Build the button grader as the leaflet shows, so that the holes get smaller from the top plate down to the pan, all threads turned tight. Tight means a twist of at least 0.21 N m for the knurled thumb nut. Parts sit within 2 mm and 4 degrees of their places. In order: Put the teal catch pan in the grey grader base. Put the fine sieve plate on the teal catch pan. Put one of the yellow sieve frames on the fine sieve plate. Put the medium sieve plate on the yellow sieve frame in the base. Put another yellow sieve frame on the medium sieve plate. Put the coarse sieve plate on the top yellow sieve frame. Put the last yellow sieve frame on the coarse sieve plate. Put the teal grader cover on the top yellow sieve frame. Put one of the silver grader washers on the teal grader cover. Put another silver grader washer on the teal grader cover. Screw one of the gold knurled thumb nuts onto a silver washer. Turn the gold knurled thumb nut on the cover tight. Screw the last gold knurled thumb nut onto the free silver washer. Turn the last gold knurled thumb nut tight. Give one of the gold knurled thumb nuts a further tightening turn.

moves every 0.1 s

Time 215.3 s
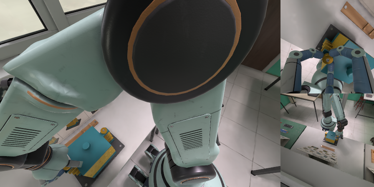C550 R433623262499600500556500583025t500480632i520502630m489518631e504513275

Rt500492500i506507500m489500500
Rt500494501i505510502m489497501
Ri502509502m492496501
Ri499505502
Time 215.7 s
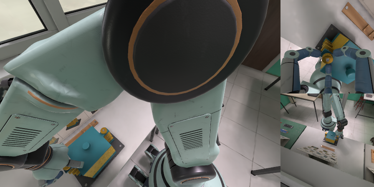C550 R433623262499600500554500584038t500473632i525512632m478516632e505513275

Rm499498500
R500498500t500495501i503503501m495501501
R500491500t500492506i511506511m488506511
R501482500t500486512
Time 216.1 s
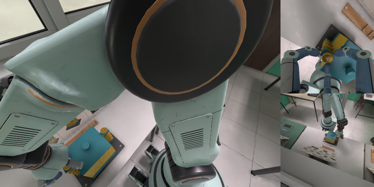C550 R433621262499600500554500584047t500469635i528516636m473516635e506513275

R503472497i510506510m490505510
R506465494t500494506
R509462492t500498502
R511462492t500499500
